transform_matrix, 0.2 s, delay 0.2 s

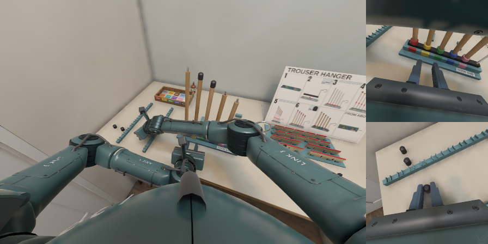R 514 247 796, 39 63 -67, 85 -53 0, 17. L 405 -21 846, 87 -18 -45, -19 -98 2, 25. Base. Head 3 46. Camera 110 4 1289, 70 3 -72, 5 -100 0
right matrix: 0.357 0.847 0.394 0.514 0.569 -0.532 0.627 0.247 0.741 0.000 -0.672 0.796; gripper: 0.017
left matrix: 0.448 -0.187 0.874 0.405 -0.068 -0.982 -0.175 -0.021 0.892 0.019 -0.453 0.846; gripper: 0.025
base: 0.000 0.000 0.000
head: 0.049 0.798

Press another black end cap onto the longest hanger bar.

right matrix: 0.474 0.770 0.427 0.512 0.532 -0.637 0.558 0.221 0.701 -0.037 -0.712 0.877; gripper: 0.000
left matrix: 0.448 -0.187 0.874 0.405 -0.068 -0.982 -0.175 -0.021 0.892 0.019 -0.452 0.846
head: 0.052 0.796
